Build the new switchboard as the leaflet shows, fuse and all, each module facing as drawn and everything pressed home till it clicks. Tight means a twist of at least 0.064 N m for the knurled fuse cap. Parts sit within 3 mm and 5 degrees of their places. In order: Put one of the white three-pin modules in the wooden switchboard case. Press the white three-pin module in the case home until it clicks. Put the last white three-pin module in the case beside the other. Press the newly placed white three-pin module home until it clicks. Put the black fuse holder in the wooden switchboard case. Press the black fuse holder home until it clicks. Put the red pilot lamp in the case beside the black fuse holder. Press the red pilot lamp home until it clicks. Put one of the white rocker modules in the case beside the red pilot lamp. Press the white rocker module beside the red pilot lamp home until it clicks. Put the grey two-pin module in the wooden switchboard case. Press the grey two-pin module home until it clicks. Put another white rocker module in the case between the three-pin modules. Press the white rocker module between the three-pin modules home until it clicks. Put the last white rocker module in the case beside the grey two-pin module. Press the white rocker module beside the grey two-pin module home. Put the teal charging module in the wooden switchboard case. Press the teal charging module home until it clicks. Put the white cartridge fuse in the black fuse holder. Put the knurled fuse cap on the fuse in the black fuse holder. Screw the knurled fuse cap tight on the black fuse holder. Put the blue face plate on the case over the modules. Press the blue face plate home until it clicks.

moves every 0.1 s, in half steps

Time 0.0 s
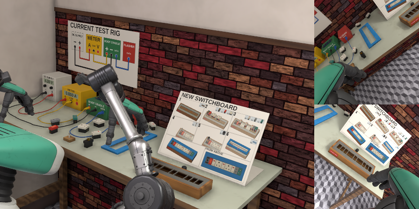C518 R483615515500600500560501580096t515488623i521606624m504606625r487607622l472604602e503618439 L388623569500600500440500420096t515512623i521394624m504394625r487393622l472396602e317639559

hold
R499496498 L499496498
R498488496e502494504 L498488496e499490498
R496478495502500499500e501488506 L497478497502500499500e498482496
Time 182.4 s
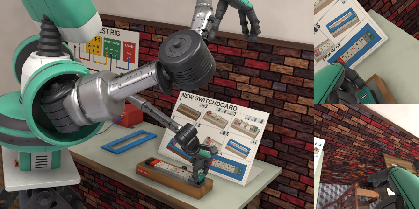C518 R553538519499600500593501537096t515488623i521606624m504606625r487607622l472604602e518541444 L551674568499600503436501423022t515479624i515428626m506455563r490458556l478458551e470603599

L500500503
hold
L500502503
L500504506
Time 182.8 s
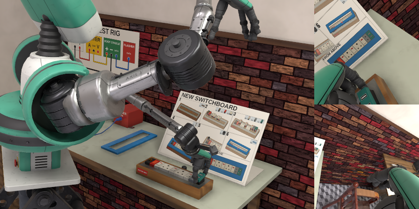C518 R553538519499600500593501537096t515488623i521606624m504606625r487607622l472604602e518541444 L551674568498600502436501423023t515479624i515428626m506455563r490458556l478458551e470603599

L500504506
L500506506
hold
hold
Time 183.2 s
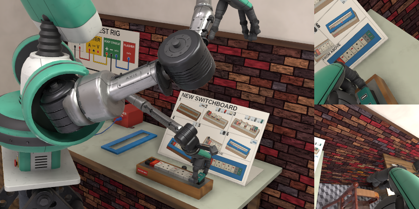C518 R553538519499600500593500537096t515488623i521606624m504606625r487607622l472604602e518541444 L551674568499600502436501423023t516480624i515428625m506455563r490458556l478458551e470603599

L498496504
L498488504
L500480503
L500478500
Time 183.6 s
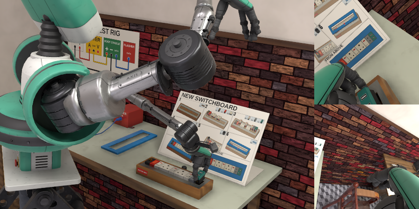C518 R553538519499600500593501537096t515488623i521606624m504606625r487607622l472604602e518541444 L551671569498600502436501423023t515479624i515428626m506455563r490458556l478458551e469602600

L499484498
hold
L500498500
hold
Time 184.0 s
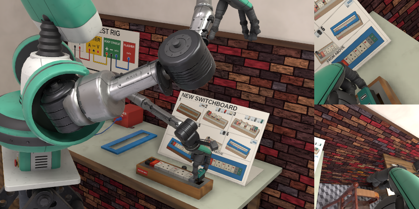C518 R553538519499600500593501537096t515488623i521606624m504606625r487607622l472604602e518541444 L551670568498600502436501423023t514479624i515428626m506455563r490458556l478458551e469602601

hold
L504502499499502508500
L506506498499506514500
L505508496499504511500
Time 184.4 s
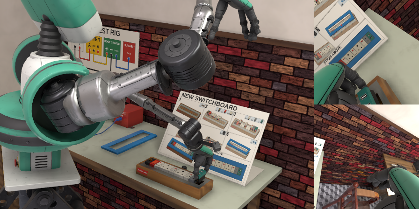C518 R553538519499600500593501537096t515488623i521606624m504606625r487607622l472604602e518541444 L552671568492600502434496425022t514479624i515428626m506455563r490458556l478458551e471601599

L502508499
L499508498
L498510501t502481496
L500510500
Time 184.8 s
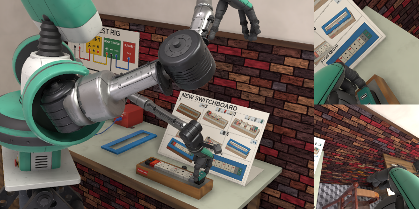C518 R553538519499600500593501537096t515488623i521606624m504606625r487607622l472604602e518541444 L552672568491600502434495425022t514479624i515428626m506455563r490458556l478458551e471602598

L500510500
L498512501
L497514503
L498514501
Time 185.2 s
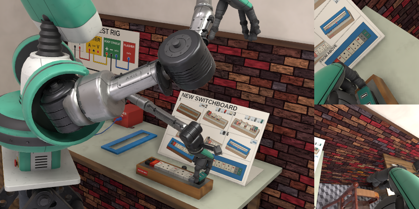C518 R553538519499600500593501537096t515488623i521606624m504606625r487607622l472604602e518541444 L552673568491600502434496425022t515479624i515428625m506455563r490458556l478458551e471603597

L497518503
L497522503
L500500503
hold
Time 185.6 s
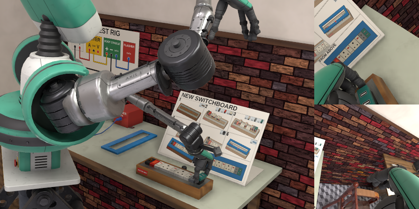C518 R553538519499600500593501537096t515488623i521606624m504606625r487607622l472604602e518541444 L552674568491600502434496425020t515477624i515429625m506455563r490458556l478458551e471603597

hold
hold
hold
hold
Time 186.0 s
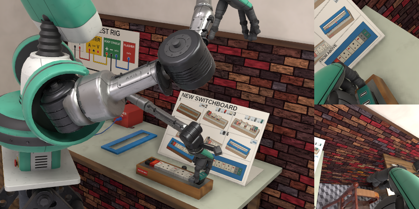C518 R553538519499600500593501537096t515488623i521606624m504606625r487607622l472604602e518541444 L552674568491600502434496425020t515477624i515429625m506455563r490458556l478458551e471603597

L498500501
L497504503
L497506503
L497508500
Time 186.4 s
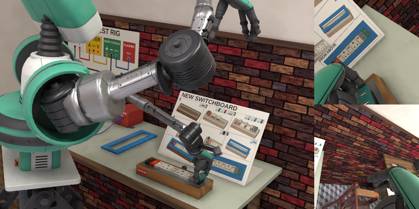C518 R553538519499600500593501537096t515488623i521606624m504606625r487607622l472604602e518541444 L552675568491600502434495425020t515477624i515429625m506455563r490458556l478458551e471603597

L497508500
L497508500
L496510501
L496512501
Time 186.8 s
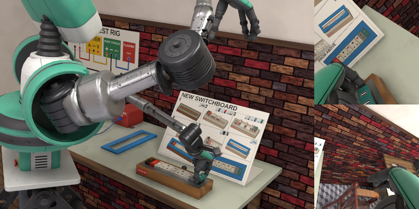C518 R553538519499600500593501537096t515488623i521606624m504606625r487607622l472604602e518541444 L552675568492600502434496425019t515477624i515429625m506455563r490458556l478458551e471604597

L500500500
L498498501
L498500501
hold
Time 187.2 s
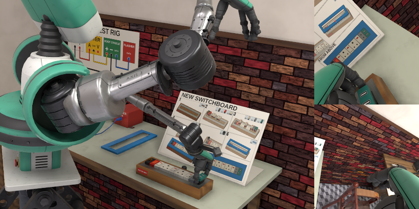C518 R553538519499600500593501537096t515488623i521606624m504606625r487607622l472604602e518541444 L552675568491600502434496425020t515477624i515429625m506455563r490458556l478458551e471604597

hold
hold
L498490501
L498478501
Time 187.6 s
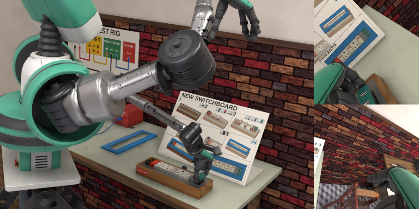C518 R553538519499600500593501537096t515488623i521606624m504606625r487607622l472604602e518541444 L552674568491600502434496425020t515477624i515429625m506455563r490458556l478458551e471603597

L500472500
L499474498
L499484498498500501500
hold
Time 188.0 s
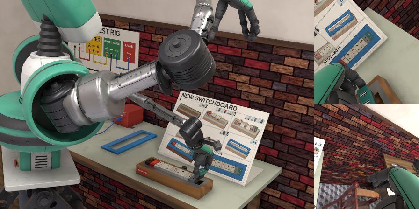C518 R553538519499600500593501537096t515488623i521606624m504606625r487607622l472604602e518541444 L551670568491600501434495425020t515477624i515429625m506455563r490458556l478458551e471602599

hold
hold
L500498500
L500500500500500494500
L498502501498498486500
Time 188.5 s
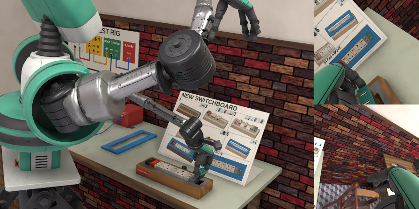C518 R553538519499600500593501537096t515488623i521606624m504606625r487607622l472604602e518541444 L552670568492600501434496425020t515477624i515429625m506455563r490458556l478458551e470602599

L496504501495496478500
L496504501493496477500
L494506502495496478500
L496506501494496481500
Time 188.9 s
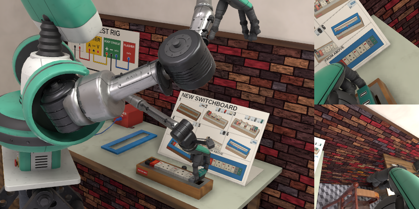C518 R553538519499600500593501537096t515488623i521606624m504606625r487607622l472604602e518541444 L551671568508600498436504423020t515477624i515429625m506455563r490458556l478458551e466604604

L497502500497496487500
L500500500499498493500
L500500500
hold
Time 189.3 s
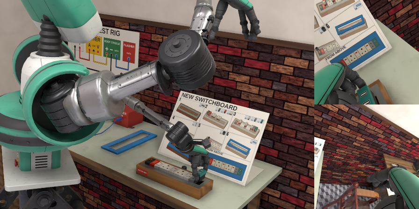C518 R553538519499600500593501537096t515488623i521606624m504606625r487607622l472604602e518541444 L551671568515599497438507422020t515477624i515429625m506455563r490458556l478458551e464606605

hold
L500504500
L500508500498500501500
L499510498t502483496e503498497
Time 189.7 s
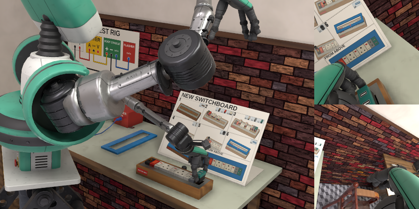C518 R553538519499600500593501537096t515488623i521606624m504606625r487607622l472604602e518541444 L551672568514599496438506422020t515477624i515429625m506455563r490458556l478458551e464606605

L499508498
L500506500
L500506500
hold
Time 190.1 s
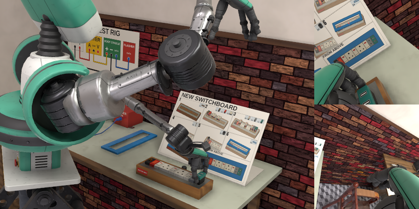C518 R553538519499600500593501537096t515488623i521606624m504606625r487607622l472604602e518541444 L551674568514599496438506422020t515477624i515429625m506455563r490458556l478458551e464606604

hold
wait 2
L497500500503500503500
L497502500501502504500
L500502500
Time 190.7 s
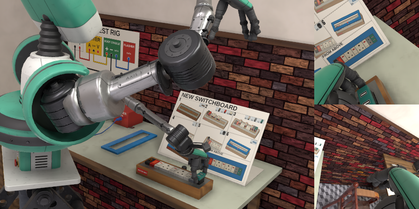C518 R553538519499600500593501537096t515488623i521606624m504606625r487607622l472604602e518541444 L551674568512599497437505422020t515477624i515429625m506455563r490458556l478458551e465606604

L501502502500500500500
L500504500
hold
L500504500
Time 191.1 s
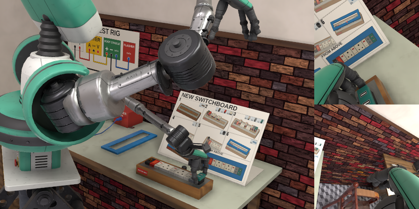C518 R553538519499600500593501537096t515488623i521606624m504606625r487607622l472604602e518541444 L551675568512599497437505422020t515477624i515429625m506455563r490458556l478458551e465606604

L500504500
hold
L500500500
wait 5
Lt501490498i501511498
Lt500498500i500502500
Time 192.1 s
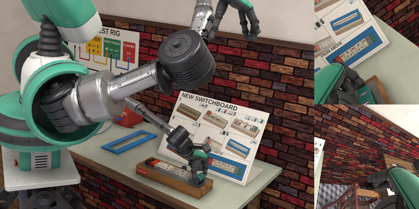C518 R553538519499600500593501537096t515488623i521606624m504606625r487607622l472604602e518541444 L551675568512599497437505422020t515477624i515429625m506455563r490458556l478458551e465606603

Lt500501500i500499500
Lt500501500i500499500
L498500501t500502500i500499500
Lt500503500i500498500
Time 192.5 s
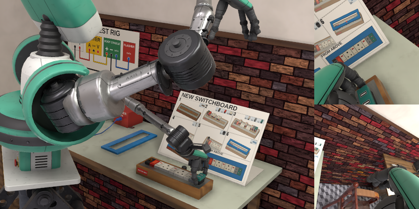C518 R553538519499600500593501537096t515488623i521606624m504606625r487607622l472604602e518541444 L551675568512599497437505422023t515479624i515426626m506455563r490458556l478458551e465606604

Lt500508500i501493500m500501503r500501502l500501501
Lt500510500i501493499m500501507r500501504l501503503
Lt500510500m500502507r500503505l501502505
Lt500508500i500499500m500500506r500501506l500501503
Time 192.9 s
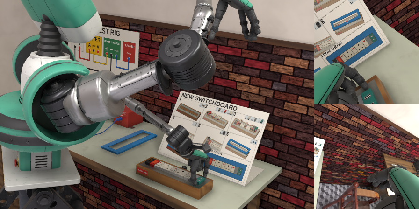C518 R553538519499600500593501537096t515488623i521606624m504606625r487607622l472604602e518541444 L551675568512599497437505422034t515487624i515419625m506457569r490459560l479461554e465606604

Lm500500505l500500502
Lr500499503l500500502
Lt500502501r500500502
Lt500501501r500500502l500500502
L499500498t500500501
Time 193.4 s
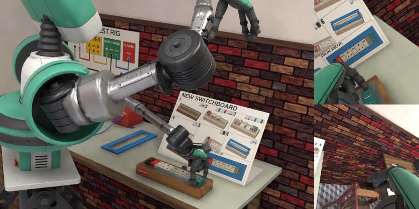C518 R553538519499600500593501537096t515488623i521606624m504606625r487607622l472604602e518541444 L551675568512599497437505422037t515491624i515419625m506457574r490460565l478461557e465606604

L499500498l501500502
L500498500t500499500
hold
hold
Lt500498500
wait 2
L500490500
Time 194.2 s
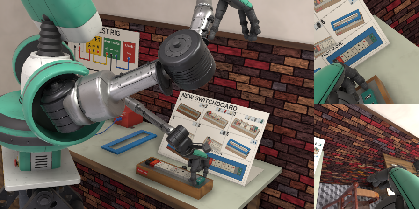C518 R553538519499600500593501537096t515488623i521606624m504606625r487607622l472604602e518541444 L551675568512599497437505422034t515488625i515419625m506457574r490460566l479461560e465606604

L500484500501500502500
L502480499502500509500
L502482496504500515500
L503484497506500516500
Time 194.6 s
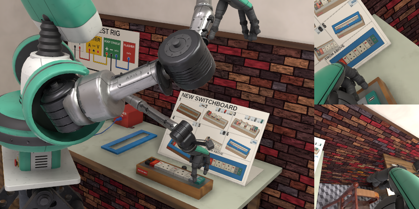C518 R553538519499600500593501537096t515488623i521606624m504606625r487607622l472604602e518541444 L551671568505600499437503422034t515488625i515419625m506457574r490460566l479461560e466604603

L502488499504500515500
L501492502502500509500
hold
hold
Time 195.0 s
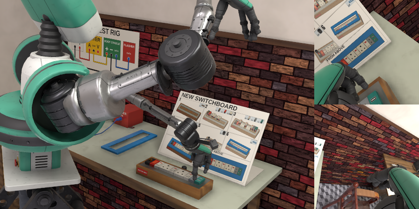C518 R553538519499600500593501537096t515488623i521606624m504606625r487607622l472604602e518541444 L551670568500600500437500422034t515488625i515419625m506457574r490460566l479461560e468603601

hold
Lt500499500i500503500
L502502499500498500500t500493500i500508500
L502504499500496500500t500489500i500512500
L499504498500496500500t500489500i500511500
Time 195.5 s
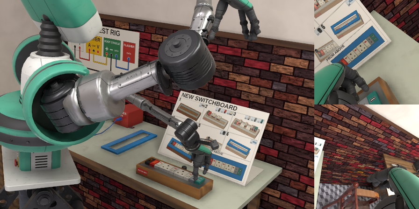C518 R553538519499600500593501537096t515488623i521606624m504606625r487607622l472604602e518541444 L551670568500600500438500421025t515482625i515427626m506457574r490460566l479461560e469603600

L499504498500496500500t500494500i500505500
L500504500t500495500i500503500
L500504500499498498500t500497499i500504499
L500506500499498498500t500491498i501510498m500500499r500500498l500500498
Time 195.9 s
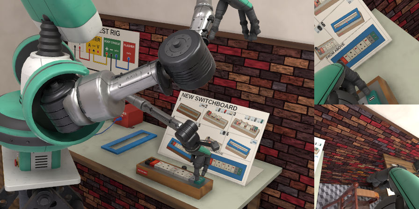C518 R553538519499600500593501537096t515488623i521606624m504606625r487607622l472604602e518541444 L551671568500600500440500420015t515475625i515433626m506457574r490460566l479461560e469604600

L500508500t500499500i499500500m500499501r500500501l499500500
L500510500i499497501r500500501l500500501
L500512500l500500501
L499514498
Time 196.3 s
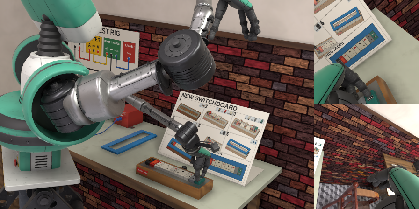C518 R553538519499600500593501537096t515488623i521606624m504606625r487607622l472604602e518541444 L552672568501600500440500420010t515471624i515437625m507456574r490460566l479461560e469605599

L497518500t500502500i500496501
L498522501
L498526501i500495501
L503502500500500500500t500502500i499494501
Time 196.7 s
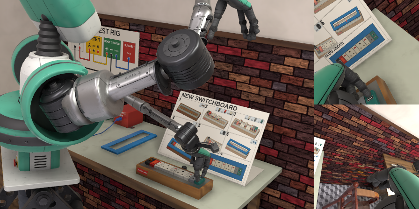C518 R552537519500600500593500537096t515488623i521606624m504606625r487607622l472604602e518541444 L552673568502600500440501420010t515472624i515437625m507456575r490460566l478461560e469605599

L500502500500500503500i499493501
hold
Lt500499500i500499500
hold
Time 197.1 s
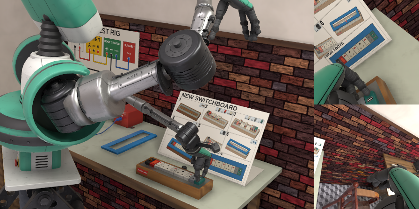C518 R553538519499600500593501537096t515488623i521606624m504606625r487607622l472604602e518541444 L552673568501600500440500420014t515473624i515433625m507456575r490460566l478461560e469605599

hold
L497496500t500502500i500497500
L497490500
L500484500
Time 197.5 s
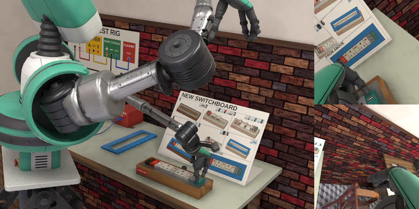C518 R553538519499600500593501537096t515488623i521606624m504606625r487607622l472604602e518541444 L551672568500600500440500420016t515474624i515431625m507456575r490460566l478461560e469605599

L500482500i500501500
hold
hold
hold
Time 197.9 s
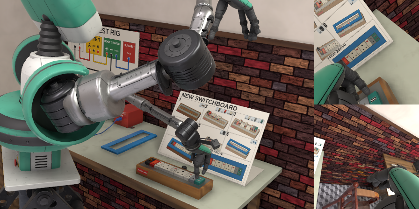C518 R553538519499600500593501537096t515488623i521606624m504606625r487607622l472604602e518541444 L551670568500600500440500420016t515475624i515432625m507456575r490460566l478461560e469604600

hold
Le495512497
L499498498e484538490
Le477556483
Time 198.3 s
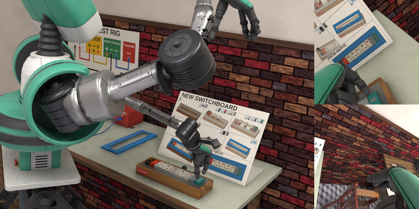C518 R553538519499600500593501537096t515488623i521606624m504606625r487607622l472604602e518541444 L551669568500600500440500420016t515475624i515432625m507456575r490460566l478461560e467608599

L500500500e474562475
L501500502e473562468
Le472558464
L498500501502500499500e473554460
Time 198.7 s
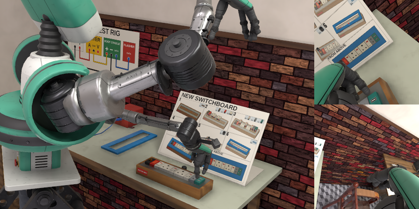C518 R553538519499600500593501537096t515488623i521606624m504606625r487607622l472604602e518541444 L551669568500600499440499420016t515475624i515432625m507456575r490460566l478461560e462620592

Le474550454
L500500500e476546447
Le476542441
Le478538437
